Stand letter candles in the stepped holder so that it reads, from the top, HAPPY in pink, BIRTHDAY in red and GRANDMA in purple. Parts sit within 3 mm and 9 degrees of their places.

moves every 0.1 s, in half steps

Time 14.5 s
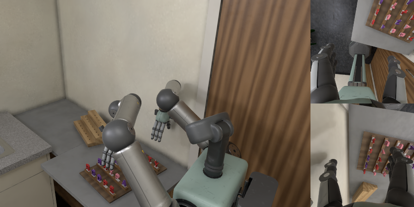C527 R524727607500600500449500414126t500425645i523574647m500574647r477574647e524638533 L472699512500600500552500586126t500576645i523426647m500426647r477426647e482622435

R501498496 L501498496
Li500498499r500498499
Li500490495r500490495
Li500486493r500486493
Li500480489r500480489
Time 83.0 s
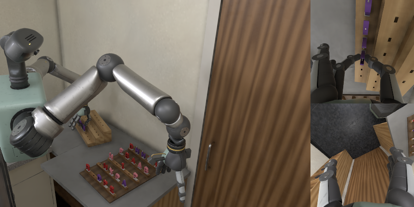C527 R527677448500600500459500591126t500425645i523574647m500574647r477574647e467589490 L392767683496600496586506551005t500513644i523415643m500490646r477422645e351648648

L500502498
hold
L499498496
L499498496
hold
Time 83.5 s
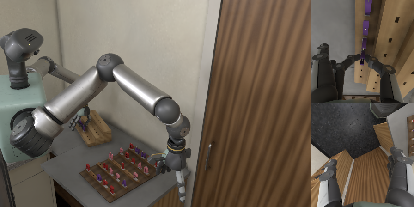C527 R526677448500600500459500591126t500425645i523574647m500574647r477574647e467589490 L392768683496600496586506551005t500513644i523415643m500490646r477422645e351648648

hold
Lt500495499m500506498
Lt500499500m500501500
Lt500501500m500499500
hold
Lt500501499m500500499
Lt500502500m500499500
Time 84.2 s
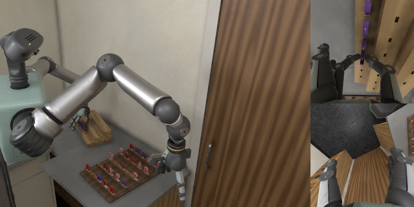C527 R526677448500600500459500591126t500425645i523574647m500574647r477574647e467589490 L393768683496600496586506551009t500515644i523415643m500488646r477422645e351648648

Lt500504500m500497500
Lt500504500m500497500
Lt500503500i500496497m500496500r500494497
Lt500501500i500491494r500485492
L499488496i500490493r500483491
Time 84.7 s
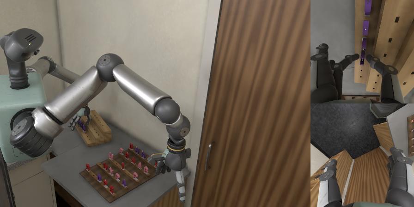C527 R527677448500600500459500591126t500425645i523574647m500574647r477574647e467589490 L393768683496600496586506551016t500518644i523412641m500485646r477417643e351648648

L499472494i500489492r500484490
L505458483i500491493m500499500r500489491
L513452464500498500500i500492494
L523458440500496500500r500496496
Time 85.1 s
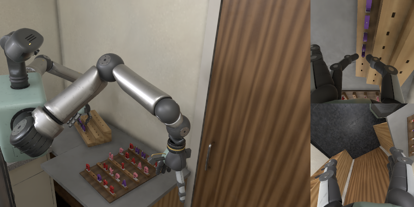C527 R526677448500600500459500591126t500425645i523574647m500574647r477574647e467589490 L394760679496600496585506552017t500518644i523400632m500484646r477402634e346645648

L530466418500496500500r500498498
L536476403500496500500i500498498r500498498
L539484399500494502500t500500501
L541490397500494500500
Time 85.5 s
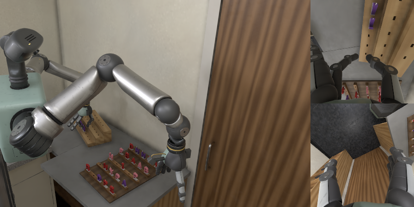C527 R526677448500600500459500591126t500425645i523574647m500574647r477574647e467589490 L402755659496600496583506555017t500518644i523399631m500483646r477405635e344644647

L538496395500496500500r500495496
L538500395500496500500r500495496e541502506
L539500397500494500500e554502506
L540500395500494500500r500496496e559506505
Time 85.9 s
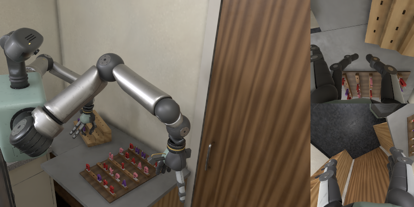C527 R526677448500600500459500591126t500425645i523574647m500574647r477574647e467588490 L411755636496600496581505558018t500518645i523399631m500483646r477401632e351645648

L539500397500496500500r500496497e567510502
L540500395500496500500e577508500
L541500397500494500500r500496496
L539500397500494500500r500498498
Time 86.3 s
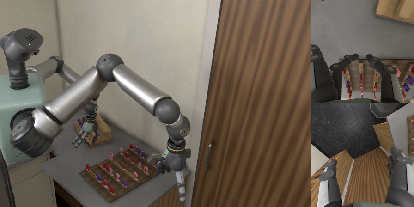C527 R527677448500600500459500591126t500425645i523574647m500574647r477574647e467589490 L420755614496600497579506562017t500518645i523399631m500483646r477398630e367647648

L539500397498494498500
L539502397
L541502397500496500500e604518468
L539502397500494500500e605516460
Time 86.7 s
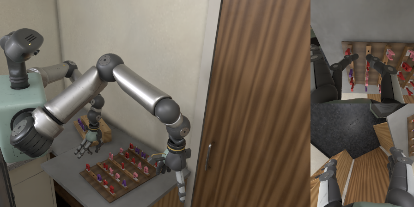C527 R526677448500600500459500591126t500425645i523574647m500574647r477574647e467588490 L428756591496600496576506564017t500518645i523399631m500483646r477397629e388652643

L539502397500494500500
L537504399500494500500
L535504412
L529506423500496498500
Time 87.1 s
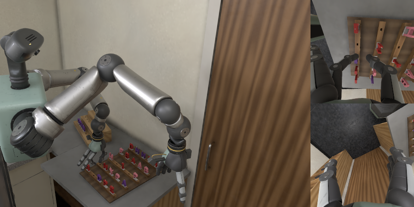C527 R527677447500600500459500591126t500425645i523574647m500574647r477574647e467588490 L437757570496600496574506568017t500518645i523399631m500483646r477397629e408656632

L522506436
L517508451500498500500
L511512466500498500500
L503512481
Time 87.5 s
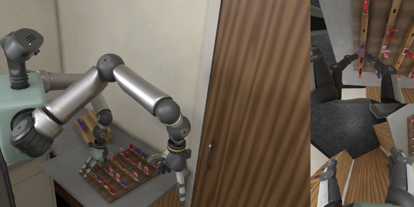C527 R527677447500600500459500591126t500425645i523574647m500574647r477574647e466588490 L441759559496600496572506569017t500518645i523399631m500483646r477397629e417660623

hold
L498500500
hold
hold
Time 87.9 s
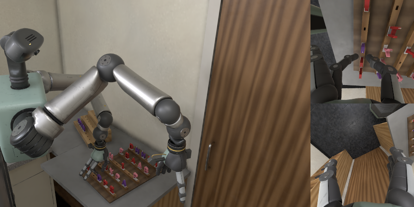C527 R527677447500600500459500591126t500425645i523574647m500574647r477574647e467588490 L442760558496600496572506569017t500518645i523399631m500483646r477397629e418661622

hold
hold
L496500503
hold
hold
